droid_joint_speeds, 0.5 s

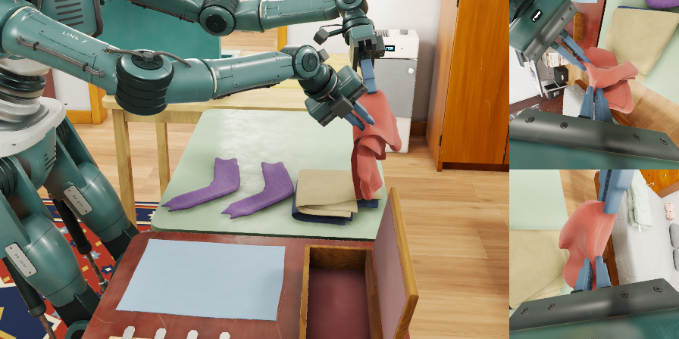R joints 71 11 -77 60 -124 43 -53, 686 24 925, 60 42 -68, 71 9 69, 8. L joints 67 8 -19 35 63 -79 11, 693 110 964, 26 -67 -69, -2 72 -70, 5. Torso joints 404. Base. Camera 699 -1235 1414, -17 89 -43, 98 18 0

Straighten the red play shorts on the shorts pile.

[-0.01, -0.15, -0.02, -0.25, 0.00, -0.09, -0.07, 0.96, 0.02, -0.02, 0.02, -0.21, 0.00, 0.17, -0.17, 1.00, 0.000, 0.000, 0.000, 0.000]
